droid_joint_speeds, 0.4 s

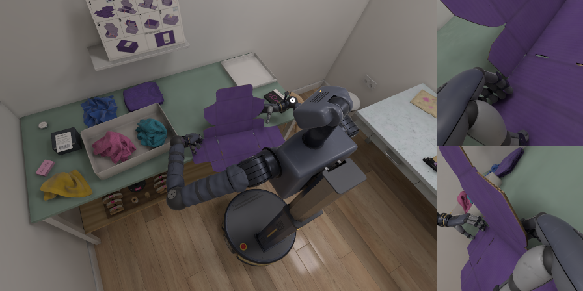R joints 8 29 -9 98 99 -71 19, 443 -115 910, -43 88 -21, 90 39 -19, 96, tips 15 -12 123, 21 106 124, 4 106 125, -13 107 122, -28 104 102. L joints 23 61 -39 98 94 -51 -32, 467 271 818, -14 -19 -97, -68 73 -5, 62, tips 17 -10 124, 21 -87 126, 4 -87 125, -12 -88 122, -28 -90 109. Torso joints 703. Base. Camera -191 564 2001, 44 -29 -85, -47 -88 6

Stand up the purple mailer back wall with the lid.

[0.15, 0.13, -0.18, 0.15, -0.15, -0.24, -0.21, 0.00, 0.000, 0.000, 0.000, 0.000, 0.000, 0.000, 0.000, 0.000, 0.000, 0.000, 0.000, 0.000, 0.000, 0.000, 0.000, 0.00, 0.00, 0.00, 0.00, 0.00, 0.00, 0.00, 0.21, -0.003, 0.007, 0.000, 0.000, 0.000, 0.000, 0.000, 0.000, 0.000, 0.000, 0.000, 0.000, 0.000, 0.000, 0.000, 0.000, 0.000, 0.000, 0.000]
